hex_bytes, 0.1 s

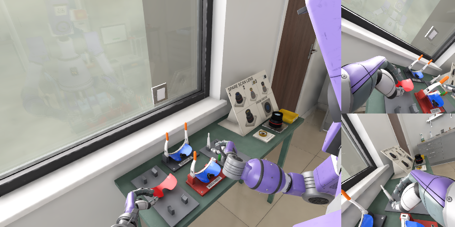R 173 644 750, -50 53 69, 77 -8 63, 20, tips 15 29 124, 24 64 126, 6 64 126, -10 40 66. L -104 644 499, 70 42 57, 63 0 -78, 16, tips 15 -31 124, 23 -62 125, 6 -62 125, -10 -40 66. Base. Camera 759, -3 51 86, 100 6 0

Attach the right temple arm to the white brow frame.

81A8BC8CE8037E67E5C9A800800800800800800800800800800800800800800800800800800D53800800800800800800800800800800800800800800800
